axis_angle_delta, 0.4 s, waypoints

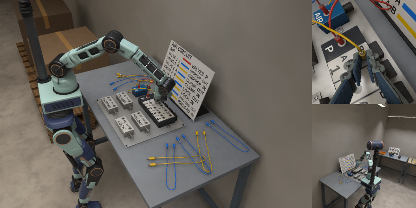R 536 -171 72, 8 63 -77, 99 -15 -2, 13. Base. Camera -38 -1526 1161, 30 73 -61, 93 -38 1

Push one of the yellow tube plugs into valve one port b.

position: 0.0 0.0 0.1; rotation: 0.81 0.53 0.26 0.1; gripper: 2.3
